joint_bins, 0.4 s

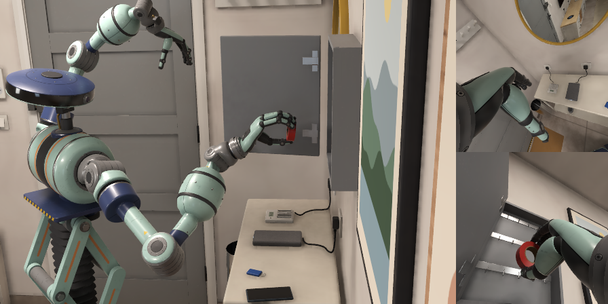R joints -13 65 45 128 -19 -60 78, 441 -617 592, 77 -63 -11, -8 -26 96, 51, tips 15 14 124, 21 80 125, 4 80 125, -12 73 122. L joints 152 4 -96 59 113 -99 56, 452 -34 721, 0 0 -100, -100 0 0, 96, tips 15 12 123, 21 -106 124, 4 -106 125, -13 -107 122. Torso joints 478. Camera -650 -1762 1019, 58 76 -29, 79 -62 -4

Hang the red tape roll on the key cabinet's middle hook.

143 155 126 96 118 139 133 97 128 128 128 128 128 128 128 128 128 128 128 128 128 127 128 127 128 128 127 255 128 128 128 128 128 128 128 128 128 128 128 128 128
